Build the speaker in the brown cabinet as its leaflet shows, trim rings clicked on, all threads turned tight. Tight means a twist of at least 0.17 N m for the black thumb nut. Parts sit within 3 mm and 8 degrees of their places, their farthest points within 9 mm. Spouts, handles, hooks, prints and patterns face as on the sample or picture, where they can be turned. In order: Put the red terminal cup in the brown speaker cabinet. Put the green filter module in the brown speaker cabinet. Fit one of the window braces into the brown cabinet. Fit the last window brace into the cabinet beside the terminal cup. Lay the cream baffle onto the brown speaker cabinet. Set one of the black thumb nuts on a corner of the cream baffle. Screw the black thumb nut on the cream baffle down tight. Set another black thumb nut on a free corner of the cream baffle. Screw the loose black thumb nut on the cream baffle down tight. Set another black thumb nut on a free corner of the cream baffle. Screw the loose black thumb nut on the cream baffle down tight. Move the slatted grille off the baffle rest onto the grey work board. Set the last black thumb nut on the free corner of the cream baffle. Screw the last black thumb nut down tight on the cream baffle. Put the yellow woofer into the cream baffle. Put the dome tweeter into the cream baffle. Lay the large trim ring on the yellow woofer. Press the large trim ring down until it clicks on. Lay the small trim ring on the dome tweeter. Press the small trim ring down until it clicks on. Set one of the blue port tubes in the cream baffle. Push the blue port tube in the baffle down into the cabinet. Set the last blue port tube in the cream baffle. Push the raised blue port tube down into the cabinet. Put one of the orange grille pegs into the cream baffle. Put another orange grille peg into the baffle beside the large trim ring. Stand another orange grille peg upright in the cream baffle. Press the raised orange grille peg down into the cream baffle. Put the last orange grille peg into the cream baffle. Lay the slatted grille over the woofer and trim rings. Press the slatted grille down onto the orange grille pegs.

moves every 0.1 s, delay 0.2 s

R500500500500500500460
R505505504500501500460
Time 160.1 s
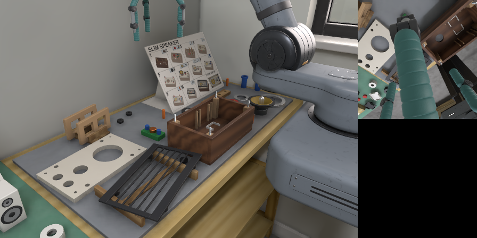C528 R482542460499600501562500578128e526475420

R512512511500502500460
R521520518500503500460
R528526524500503500460
R531529527500504500461
R531530528500505500500
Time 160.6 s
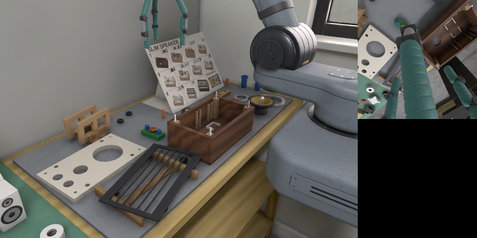C528 R488549465500600501564500577103e529474422

R531530527500505500500
R532530527500504500500
R532531528500504500500
R532531528500504500500
R531530527500505500500
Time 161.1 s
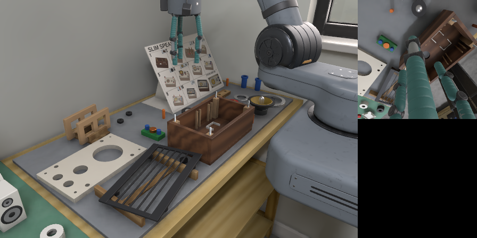C528 R505565480500600500570500571068e535476431

R531530528501505500500
R531530527501504500500
R532530528501504500500
R532530528501504501500
R532531528500504500500
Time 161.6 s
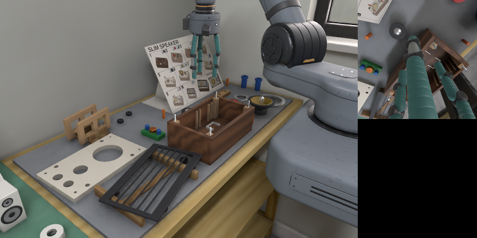C528 R522582495500600500576500565068e542482445

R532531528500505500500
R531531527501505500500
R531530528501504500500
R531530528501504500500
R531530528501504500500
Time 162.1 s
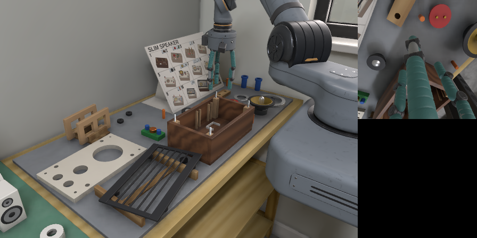C528 R540599510500600499581500558068e550493461

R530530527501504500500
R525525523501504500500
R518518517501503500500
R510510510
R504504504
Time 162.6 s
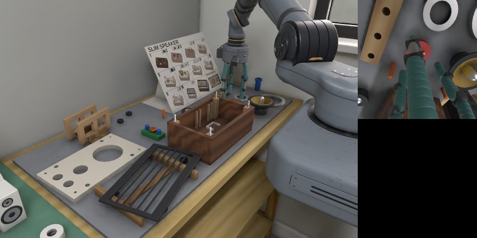C528 R555614524500600499585501552068e560509473

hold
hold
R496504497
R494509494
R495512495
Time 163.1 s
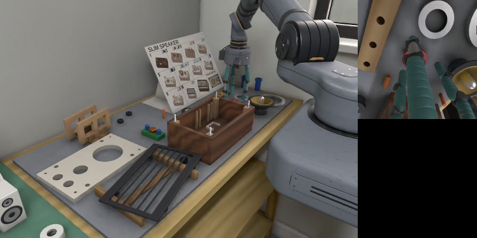C528 R557616525500600500586500552068e562512475

R499512498500501500480
R500508500
R500503500
hold
hold
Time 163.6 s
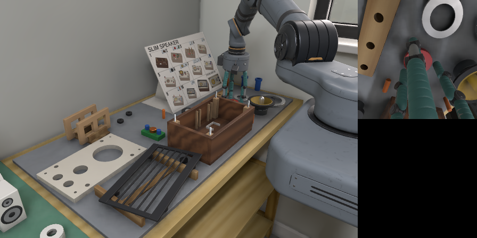C528 R555621524500600500586500551058e561514475

hold
R500500500500500500494
hold
R500498500
R500487500
R500474500
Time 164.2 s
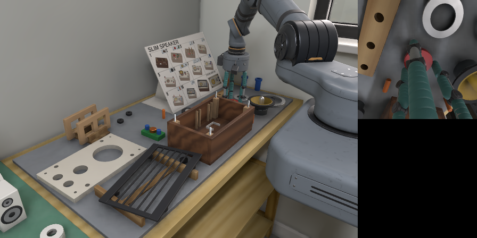C528 R555621524500600500586500551054e560514475

R500461500
R500453499500499500500
R499449496
R496450491499497500500
R490461478499491500500
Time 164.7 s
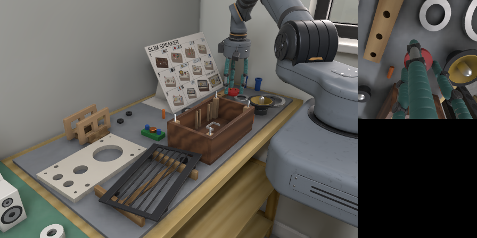C528 R555606524500600501586500551054e561505471

R483475465499485500500
R478488456499482499500
R477495452499481499500
R477499451499481500500
R477499452499481500500
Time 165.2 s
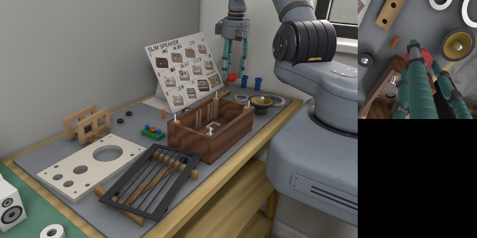C528 R549588510500600501574499567054e558487458

R478499452499481500500
R477498452499481500500
R477498452499480500500
R477499453499481500500
R477499453499481500500
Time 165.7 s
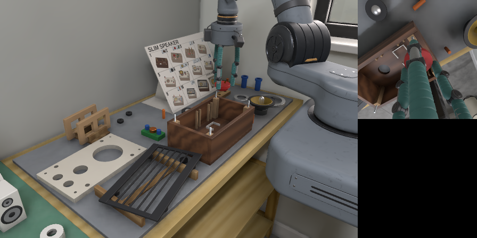C528 R536587484500600502546499589054e551476440

R477500453499481500500
R478505454499481500500
R480512457499483500500
R486528470499488500500
R492543484499493500500
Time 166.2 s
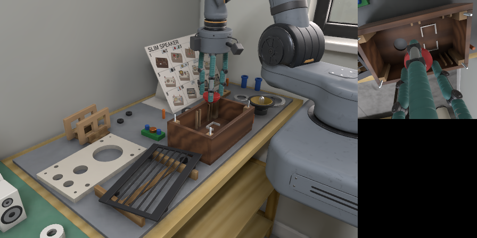C528 R524588459499600501511499599054e544470424

R497550494
R500548499
R501538500
R501526500
R500513501
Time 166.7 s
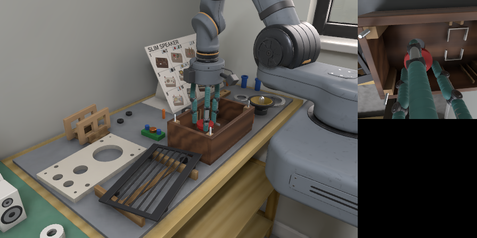C528 R519609450500600500498500600054e530480435

R500504501
R500500500
hold
hold
R499502501500502500500
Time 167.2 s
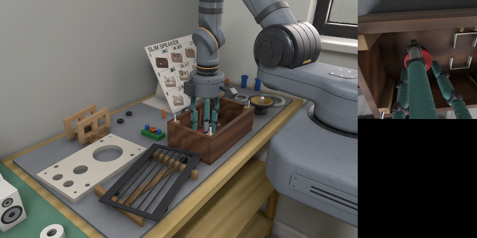C528 R519616450500600500499500600054e526485440

R499505501500504500500
R499506501500505500500
R499505501
R500505501e494505500
R500506500e494506499
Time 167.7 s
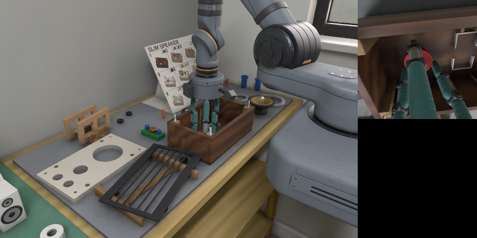C528 R519618450500600500503500600054e525487441

R500506499e495506498
R500505500e496506498
R500504500e496505498
R500503500e496503498
R500500500
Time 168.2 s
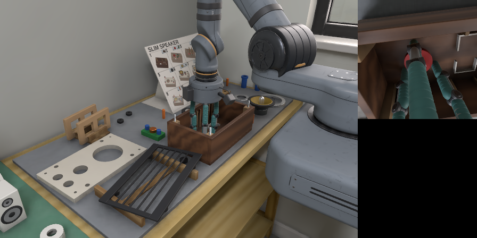C528 R519621450500600501504499600054e524489442

hold
hold
hold
hold
hold
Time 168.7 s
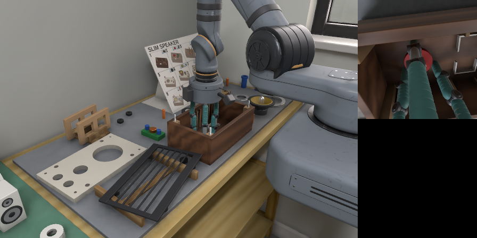C528 R519621450500600501504499600053e524490441

R500500500500500500510
R500500500500500500508
hold
hold
hold
hold
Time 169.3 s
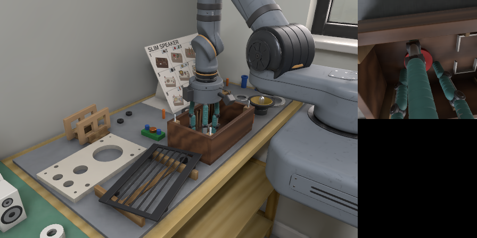C528 R519621450500600501504499600062e524490441

R500497500
R500487500
R500475500
R500462500
R499453500500501499512
R494451502500503499500
R486456505500506500500
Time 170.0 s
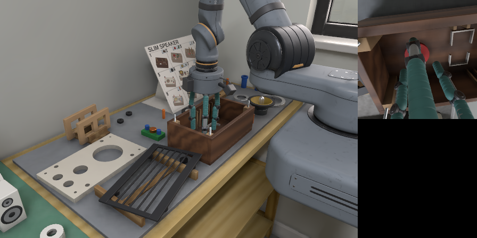C528 R519611450500600501504499600062e528481434

R472469510500511500500
R459483514499516500500
R451493517499519500500
R450498518500520500500
R451500517500520500500
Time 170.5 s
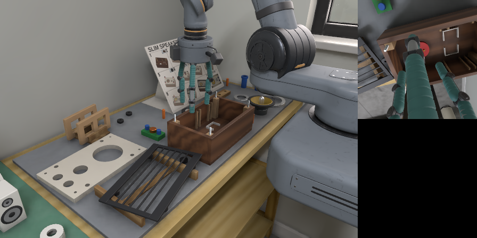C528 R508591454500600501520499598074e530474421

R453503516501520500500
R459516515501517501500
R467530512501513501500
R481541508501508501500
R493544503
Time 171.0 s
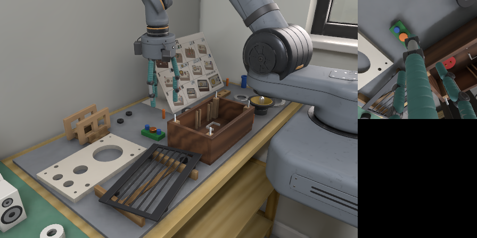C528 R483593463501600500553499585074e514485428

R500536500
R501525500
R501513500
hold
hold
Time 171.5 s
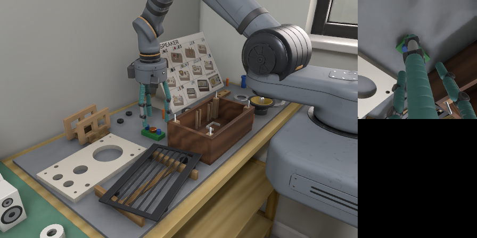C528 R478612465501600500559499581074e506497434

R500501500
R500509500
R500518500
R500520501500500501500
R500517501500500501478
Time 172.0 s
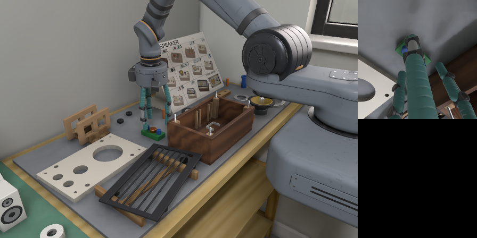C528 R478615465500600501559499581074e506499434

R501510501
R500503500
hold
hold
hold
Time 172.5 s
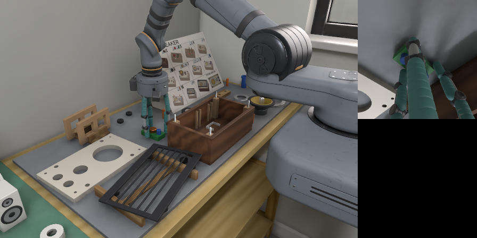C528 R478622465500600501559500581060e504503437

hold
R500500500500500500494
R500498500
R500488500
R500475500
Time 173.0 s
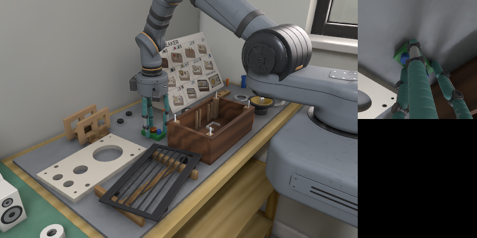C528 R478622465500600501559500581056e504503437

R500461500
R503453500
R511453501
R521459502499501500500
R535473504
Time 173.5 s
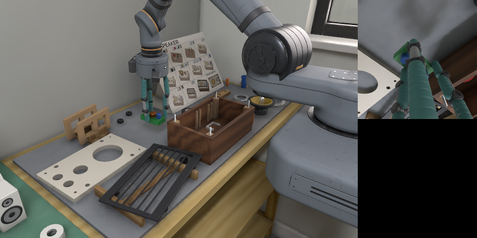C528 R479604465499600501559500581056e508493432

R546487505
R551495506500501499500
R551498506500502499500
R551498505
R551498504500501500500
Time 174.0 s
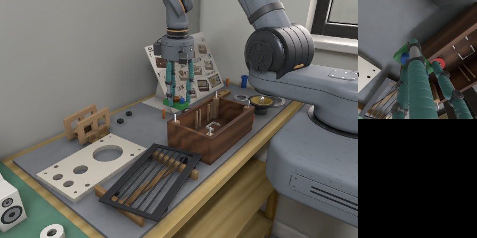C528 R500594467499600501560500580056e523481430

R551498505500501500500
R550501505499502499500
R545512505
R537525504
R523537502
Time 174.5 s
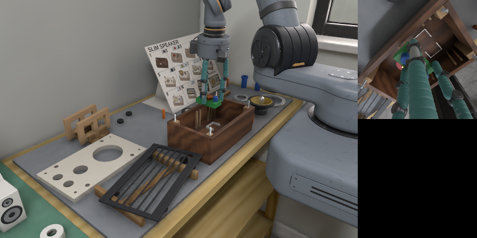C528 R528594470499600501563500578056e540476433

R509542500
R501536499501500500500
R499525499
R500512499
hold
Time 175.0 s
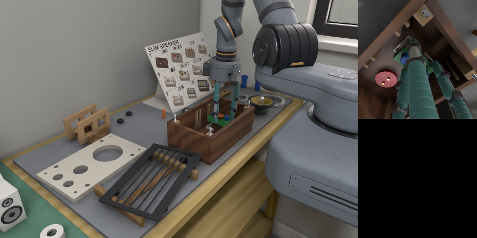C528 R536614471499600501563500578056e542485447

R500499500
hold
hold
R500502500
R500504500499500500500
R500505501
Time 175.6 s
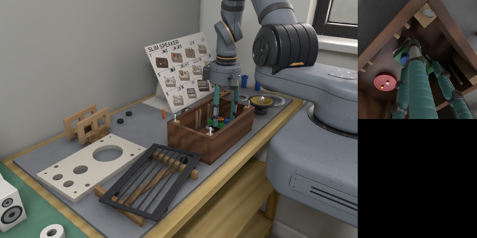C528 R536615471499600501563500578056e542487449

R500505501
R501505500
R500499500
hold
hold
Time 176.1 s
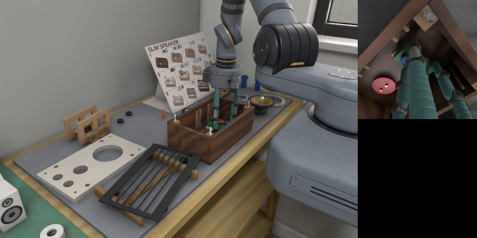C528 R536618471499600500563500578056e541489451

hold
hold
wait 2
R500501500
R500503500500500499500
R500504500
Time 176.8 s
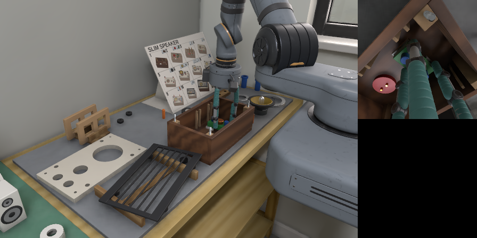C528 R536617471499600500563500578056e542489450

R500505500
R500504500
R500499500
hold
hold
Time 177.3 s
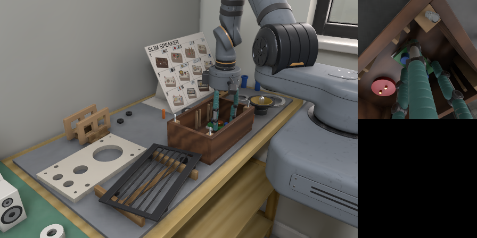C528 R536619471500600500563500578056e541490451

R500500500
hold
hold
R500500500500500500510
R500500500500500500509
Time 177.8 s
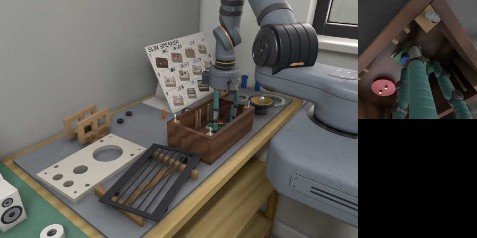C528 R536619471500600500563500578056e541490451

hold
hold
hold
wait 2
R500491500
R500478500
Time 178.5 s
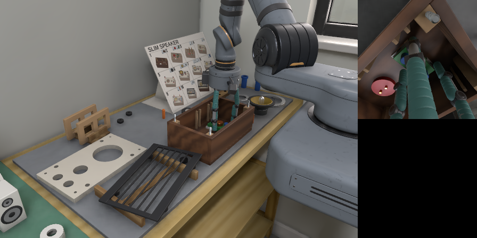C528 R536619471500600500563500578065e541490451

R499464500
R497455499
R485457498500497501500
R469467497500494501479
R455482496500492501500
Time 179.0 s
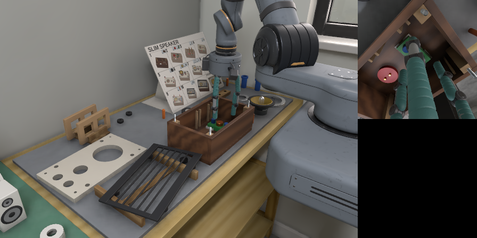C528 R535605471500600501563500578065e543481442

R448495495500491501500
R446502494501490502500
R447503494502489502500
R447502495502490502500
R447502495501490502500
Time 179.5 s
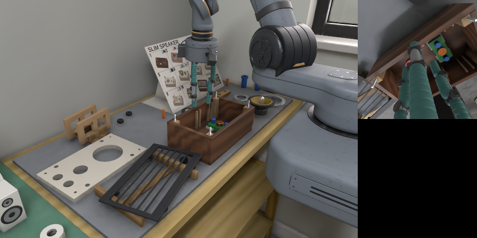C528 R513596469498600501551500586044e533479433

R447503495501490503500
R446503494502490503500
R447502494502490502500
R447502494502490502500
R447503495502490503500
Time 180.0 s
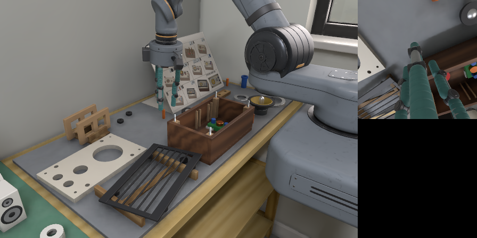C528 R484597466494600503534499594044e517485430

R447503496503490503500
R447502496503490502500
R446502495503490502500
R447503495502491502500
R449503496502491503500
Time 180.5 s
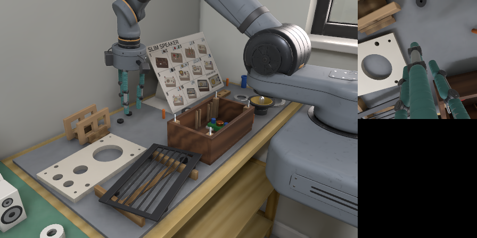C528 R456599463491599506516496599044e502495427

R457502497502492503500
R468501498502494502500
R481500499
R492500500501499501500
hold
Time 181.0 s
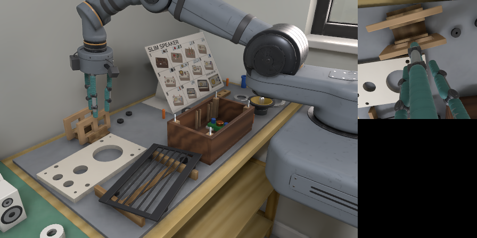C528 R432600460488599507501493600044e489512425

hold
hold
hold
R499508501500500501500
R499516502501500501500
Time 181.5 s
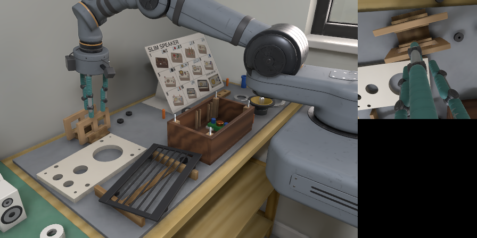C528 R430600460487599508500492600044e489514425

R499519503501500501500
R498515502501500501483
R499508501
hold
hold
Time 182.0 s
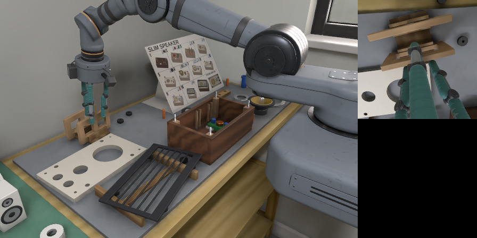C528 R429607461486599509500491600043e488516426

hold
hold
hold
R504500497498500498500
R508500495497500496500
R509500495497500495497
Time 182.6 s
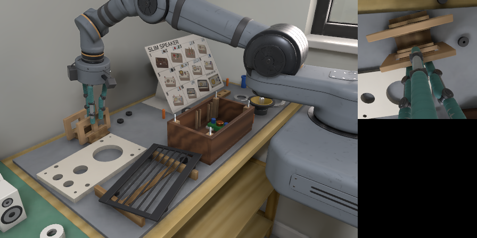C528 R429607461486599509500491600027e488517425

R507500496498500496487
R505501497
R502501499499500499500
hold
R500500500
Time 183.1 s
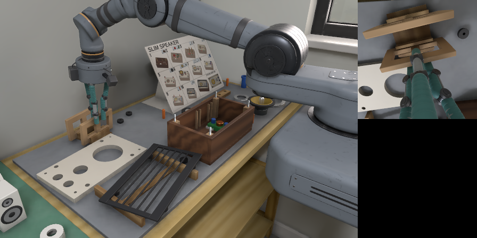C528 R433607459492600505500495600021e487518426

R500500500500500500493
R501498500
R501488499
R502475500
R506462500500502500500
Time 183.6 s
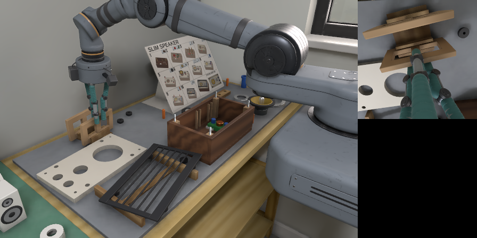C528 R433607459492600505499495600019e487519426

R513457501500505500500
R528464503499512499500
R542477506498519499500
R550486507497523499500
R552490508497524499500
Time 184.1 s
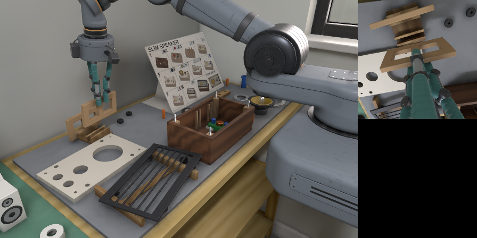C528 R439589459493600505508495600019e493504425

R552492508498524499500
R551492508498524499500
R551492507498524499500
R551492508498524499500
R551492508498524499500
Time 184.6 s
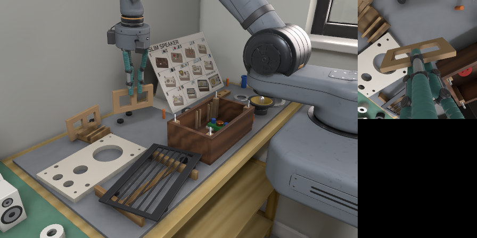C528 R466584464494600504550499587019e510486425

R551492508498524498500
R551492508498524498500
R550492508498523499500e524490497
R551492508498523499500
R550492508498524498500
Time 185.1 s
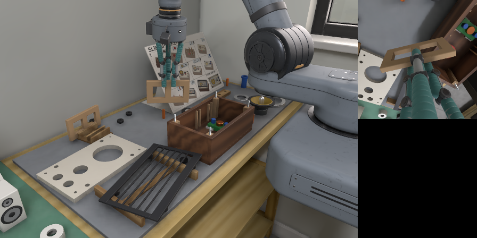C528 R494580468496600503583501556019e526477424

R551492509499524498500
R551492509499524498500
R550492508499524499500
R549496508499523499500
R540508506499518498500
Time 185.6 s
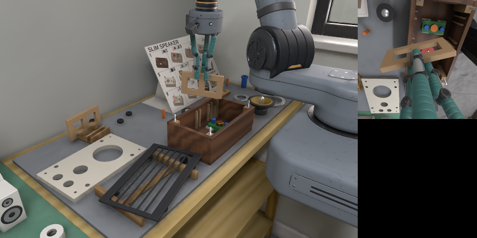C528 R521575472498600502599502515019e540472423

R528520505499513498500
R514525503500507499500
R504522501
R501512499
R500503499
